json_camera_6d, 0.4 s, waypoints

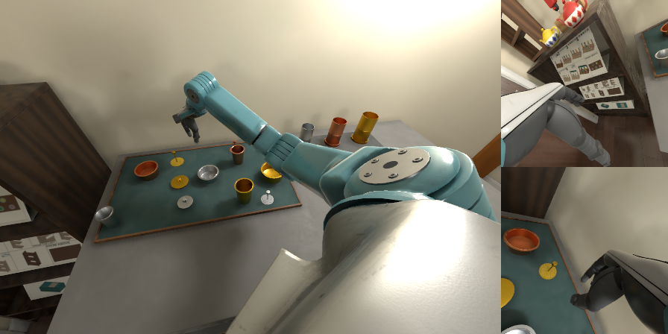R -203 -108 686, 1 71 70, -66 -52 54, 17, tips 15 25 125, 15 69 125, 6 44 74. L -500 232 212, 0 71 71, 79 44 -44, 96, tips 15 12 123, 21 -106 124, 4 -106 125. Base. Head -52 45. Camera 1328, 0 -71 -71
{"right": {"position": [-0.203, -0.108, 0.686], "rotation": [-0.748, 0.472, -0.466, -0.664, -0.522, 0.536], "gripper": 0.017, "thumb": [0.015, 0.025, 0.125], "index": [0.015, 0.069, 0.125], "middle": [0.006, 0.044, 0.074]}, "left": {"position": [-0.500, 0.232, 0.212], "rotation": [0.618, -0.556, 0.555, 0.786, 0.438, -0.437], "gripper": 0.096, "thumb": [0.015, 0.012, 0.123], "index": [0.021, -0.106, 0.124], "middle": [0.004, -0.106, 0.125]}, "base": [0.000, 0.000, 0.000], "head": [-0.904, 0.787]}

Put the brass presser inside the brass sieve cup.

{"right": {"position": [-0.278, -0.085, 0.690], "rotation": [-0.688, 0.514, -0.512, -0.726, -0.485, 0.488], "gripper": 0.017, "thumb": [0.015, 0.024, 0.125], "index": [0.015, 0.069, 0.125], "middle": [0.006, 0.044, 0.074]}, "left": {"position": [-0.500, 0.232, 0.212], "rotation": [0.618, -0.557, 0.554, 0.786, 0.438, -0.437], "gripper": 0.096, "thumb": [0.015, 0.012, 0.123], "index": [0.021, -0.106, 0.124], "middle": [0.004, -0.106, 0.125]}, "base": [0.000, 0.000, 0.000], "head": [-0.903, 0.786]}
